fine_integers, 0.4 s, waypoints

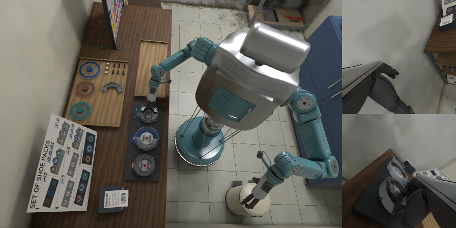R 241 -398 42, 26 0 -97, 92 30 24, 0, tips 17 36 106, 19 53 108, 7 45 63. L 445 251 270, 0 0 -100, -100 0 0, 96, tips 15 12 123, 21 -106 124, 4 -106 125. Base. Camera 724 -82 1176, -40 -14 -90, -52 85 9
24116,-39788,4161,17300,23580,2263,0,1743,3552,10627,1884,5314,10837,682,4494,6272,44512,25111,26997,-22219,22208,-1,9600,1522,1199,12310,2117,-10567,12424,411,-10620,12530,0,0,0

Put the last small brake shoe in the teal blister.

24275,-39804,3930,17536,24066,865,46,1889,4788,9976,2117,4202,10026,682,4429,6274,44533,25118,26993,-22220,22209,0,9600,1522,1199,12310,2117,-10567,12424,411,-10620,12530,-9,-48,-6
